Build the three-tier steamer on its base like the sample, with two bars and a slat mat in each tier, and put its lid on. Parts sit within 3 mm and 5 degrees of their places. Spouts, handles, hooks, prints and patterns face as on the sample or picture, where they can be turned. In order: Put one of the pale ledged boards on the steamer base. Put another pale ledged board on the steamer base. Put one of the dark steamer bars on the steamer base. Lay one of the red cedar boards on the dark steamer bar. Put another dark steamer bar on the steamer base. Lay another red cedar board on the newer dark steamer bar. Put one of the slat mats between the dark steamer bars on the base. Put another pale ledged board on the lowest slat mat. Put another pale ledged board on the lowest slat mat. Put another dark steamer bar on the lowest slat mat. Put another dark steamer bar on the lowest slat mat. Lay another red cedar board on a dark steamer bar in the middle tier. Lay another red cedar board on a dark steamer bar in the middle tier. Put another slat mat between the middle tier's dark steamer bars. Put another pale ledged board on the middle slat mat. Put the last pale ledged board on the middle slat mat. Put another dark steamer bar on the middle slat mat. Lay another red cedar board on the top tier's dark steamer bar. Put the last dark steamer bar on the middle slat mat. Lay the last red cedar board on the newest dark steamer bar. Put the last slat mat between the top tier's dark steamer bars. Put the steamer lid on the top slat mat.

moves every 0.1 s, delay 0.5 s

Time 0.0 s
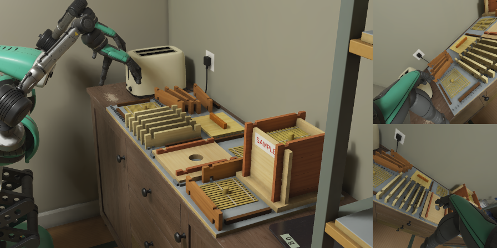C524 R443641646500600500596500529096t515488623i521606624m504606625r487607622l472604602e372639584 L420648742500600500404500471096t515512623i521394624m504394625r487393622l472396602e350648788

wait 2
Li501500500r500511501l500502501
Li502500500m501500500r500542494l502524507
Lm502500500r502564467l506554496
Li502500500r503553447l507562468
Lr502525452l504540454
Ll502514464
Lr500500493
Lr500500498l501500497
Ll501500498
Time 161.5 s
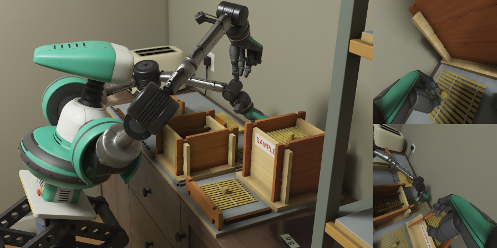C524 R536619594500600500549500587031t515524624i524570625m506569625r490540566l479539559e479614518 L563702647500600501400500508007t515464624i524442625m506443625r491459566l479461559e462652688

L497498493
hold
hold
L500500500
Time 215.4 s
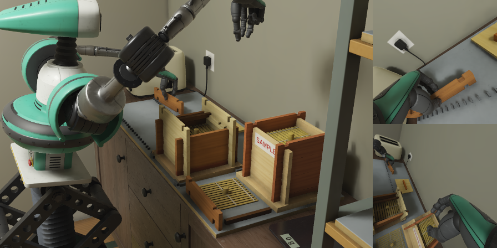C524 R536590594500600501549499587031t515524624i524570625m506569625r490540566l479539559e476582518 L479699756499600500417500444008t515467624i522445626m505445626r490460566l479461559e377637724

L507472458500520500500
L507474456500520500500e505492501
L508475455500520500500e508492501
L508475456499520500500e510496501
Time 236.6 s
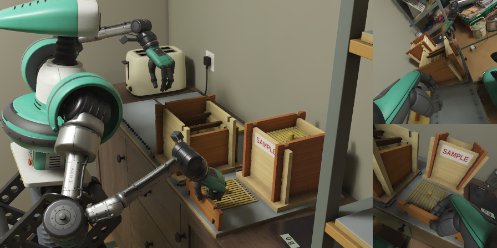C524 R510698558479594528590508542007t515537624i523559626m505559625r490540566l478539559e429676494 L474658675499600500427500568027t515474625i524433626m506432626r490460566l479461559e385631725

R500460504500492500500
R501459508500487500500
R502462511500483500500
R503465514501481500500
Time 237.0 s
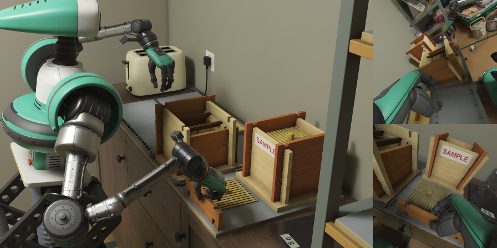C524 R511697558479594528590508542007t515537624i523559626m505559625r490540566l478539559e429676494 L474658675499600500427500568027t515474625i524433626m506432626r490460566l479461559e385631725

R503466517501481500500
R502468520501481500500
R502468522501480500500
R502470523501480500500
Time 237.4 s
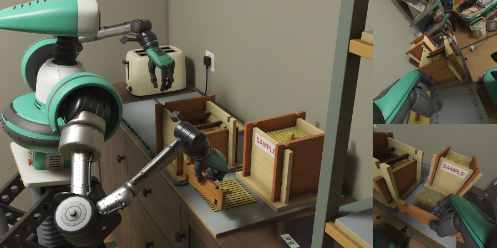C524 R510682560477594525585507552007t515537624i523559626m505559625r490540566l478539559e439671491 L474658675500600500427500568027t515474625i524433626m506432626r490460566l479461559e385631725

R503471524501481500500
R503472526501481500500
R503473527501481500500
R503474528501481500500e519427514
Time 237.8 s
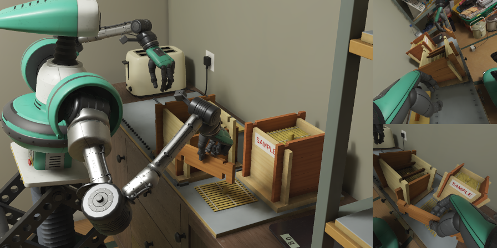C524 R511667567471594518568507573007t515537624i523559626m505559625r490540566l478539559e456661488 L474658675499600500427500568027t515474625i524433626m506432626r490460566l479461559e385631725

R503475528502481500500e517433523
R502476530502481500500e518444530
R504475530502482499500e519456534
R503478531501481500500e521465538
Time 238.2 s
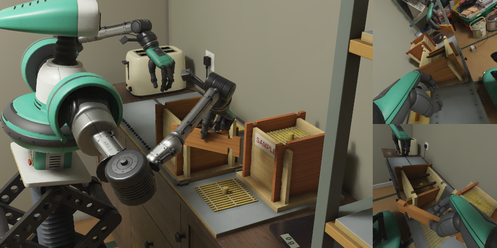C524 R512655576467594509544507590007t515537624i523559626m505559625r490540566l478539559e470638488 L474658675499600500427499568027t515474625i524433626m506432626r490460566l479461559e385631725

R502479532501481500500e521472541
R502482533501481500500e523483542
R502487534501481500500e526495542
R503500533501481501500e527506540
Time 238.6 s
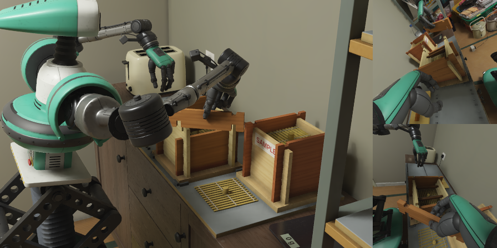C524 R513644588465594501517506598007t515537624i523559626m505559625r490540566l478539559e478609497 L474658675499600500427499568027t515474625i524433626m506432626r490460566l479461559e385631725

R502514528501481501500e526514536
R501526517501482501500e523522527
R500530507501483500500e515520516
R499528501501489500500e509516507
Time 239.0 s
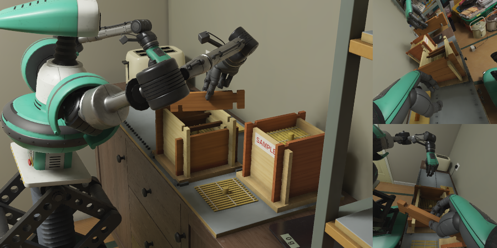C524 R514635601467594492489505599007t515537624i523559626m505559625r490540566l478539559e487597515 L474658675499600500427499568027t515474625i524433626m506432626r490460566l479461559e385631725

R500520500e504509501
R500511499
hold
hold
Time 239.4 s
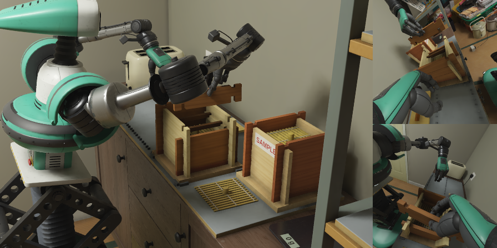C524 R515639613469594484462504592007t515537624i523559626m505559625r490540566l478539559e497601529 L475658675500600500427500568027t515474625i524433626m506432626r490460566l479461559e385631725

hold
R500504499500501501500
R500508498501502502500
R500513498
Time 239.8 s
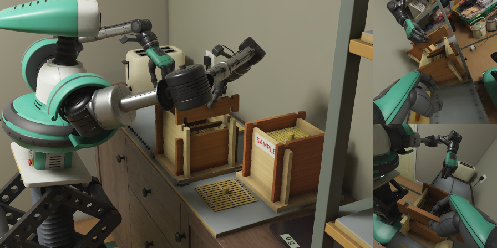C524 R515649613471594481453503588007t515537624i523559626m505559625r490540566l478539559e500606531 L474658675500600500427500568027t515474625i524433626m506432626r490460566l479461559e385631725

R500515499
R500515500500500501500
R500513500
R500512500
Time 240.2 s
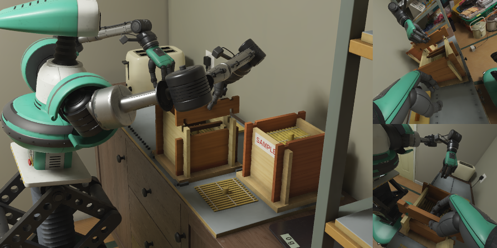C524 R515650612470594482454502589007t515537624i523559626m505559625r490540566l478539559e500606531 L474658675499600500427500568027t515474625i524433626m506432626r490460566l479461559e385631725

R500512500
R500510500
R500508500
R500505500
